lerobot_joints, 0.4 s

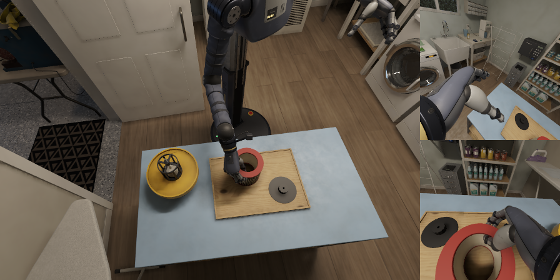R joints -5 11 27 95 20 -49 33, 487 -451 946, 39 31 -87, 63 -78 0, 18, tips 15 32 123, 23 65 125, 6 65 124, -10 40 63, -21 39 57. L joints 77 45 -59 140 43 -91 126, 479 72 1380, 39 -65 -65, -88 -47 -5, 96, tips 15 12 123, 21 -106 124, 4 -106 125, -13 -107 122, -28 -104 102. Torso joints 921. Base. Camera 702 -729 1863, -43 25 -87, 60 80 -6
{"right_j1.pos": -5.3, "right_j2.pos": 11.3, "right_j3.pos": 27.3, "right_j4.pos": 94.8, "right_j5.pos": 19.7, "right_j6.pos": -49.3, "right_j7.pos": 33.4, "right_grip.pos": 19, "right_thumb_x.pos": 15.0, "right_thumb_y.pos": 32.2, "right_thumb_z.pos": 122.9, "right_index_x.pos": 23.5, "right_index_y.pos": 65.4, "right_index_z.pos": 124.6, "right_middle_x.pos": 5.5, "right_middle_y.pos": 65.5, "right_middle_z.pos": 123.8, "right_ring_x.pos": -9.9, "right_ring_y.pos": 40.1, "right_ring_z.pos": 62.6, "right_little_x.pos": -20.8, "right_little_y.pos": 39.2, "right_little_z.pos": 56.6, "left_j1.pos": 77.1, "left_j2.pos": 45.4, "left_j3.pos": -58.9, "left_j4.pos": 140.1, "left_j5.pos": 42.5, "left_j6.pos": -90.6, "left_j7.pos": 126.2, "left_grip.pos": 100, "left_thumb_x.pos": 15.0, "left_thumb_y.pos": 12.0, "left_thumb_z.pos": 123.1, "left_index_x.pos": 21.1, "left_index_y.pos": -105.6, "left_index_z.pos": 124.2, "left_middle_x.pos": 4.0, "left_middle_y.pos": -106.2, "left_middle_z.pos": 125.3, "left_ring_x.pos": -12.6, "left_ring_y.pos": -106.9, "left_ring_z.pos": 121.5, "left_little_x.pos": -28.2, "left_little_y.pos": -104.4, "left_little_z.pos": 102.2, "t1.pos": 921.1, "forward.pos": 0.0, "left.pos": 0.0, "turn_left.pos": 0.0}

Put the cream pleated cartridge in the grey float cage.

{"right_j1.pos": -5.6, "right_j2.pos": 12.0, "right_j3.pos": 28.8, "right_j4.pos": 101.3, "right_j5.pos": 19.1, "right_j6.pos": -55.8, "right_j7.pos": 35.6, "right_grip.pos": 4, "right_thumb_x.pos": 19.9, "right_thumb_y.pos": 68.8, "right_thumb_z.pos": 104.0, "right_index_x.pos": 21.0, "right_index_y.pos": 44.4, "right_index_z.pos": 116.6, "right_middle_x.pos": 5.5, "right_middle_y.pos": 45.5, "right_middle_z.pos": 114.9, "right_ring_x.pos": -9.9, "right_ring_y.pos": 40.2, "right_ring_z.pos": 58.6, "right_little_x.pos": -20.6, "right_little_y.pos": 39.4, "right_little_z.pos": 53.7, "left_j1.pos": 77.1, "left_j2.pos": 45.5, "left_j3.pos": -58.8, "left_j4.pos": 140.3, "left_j5.pos": 42.5, "left_j6.pos": -90.7, "left_j7.pos": 126.3, "left_grip.pos": 100, "left_thumb_x.pos": 15.0, "left_thumb_y.pos": 11.9, "left_thumb_z.pos": 123.1, "left_index_x.pos": 21.1, "left_index_y.pos": -105.6, "left_index_z.pos": 124.2, "left_middle_x.pos": 4.0, "left_middle_y.pos": -106.2, "left_middle_z.pos": 125.3, "left_ring_x.pos": -12.6, "left_ring_y.pos": -106.9, "left_ring_z.pos": 121.5, "left_little_x.pos": -28.2, "left_little_y.pos": -104.4, "left_little_z.pos": 102.2, "t1.pos": 921.2, "forward.pos": 0.0, "left.pos": 0.0, "turn_left.pos": 0.0}
